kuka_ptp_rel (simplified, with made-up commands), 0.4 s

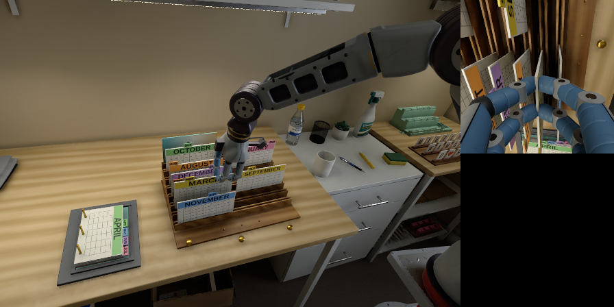R joints 32 34 92 -3 44 -131, 829 -353 966, 13 -13 -98, -17 97 -15, 0, tips 19 -6 145, 18 6 145, -18 6 145, -18 -6 146. Torso joints 387. Base. Camera 950 209 1458, -19 -79 -58, -98 16 10

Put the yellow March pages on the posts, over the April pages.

PTP_REL {A1 0.89, A2 2.75, A3 -8.02, A4 16.01, A5 0.72, A6 5.48}
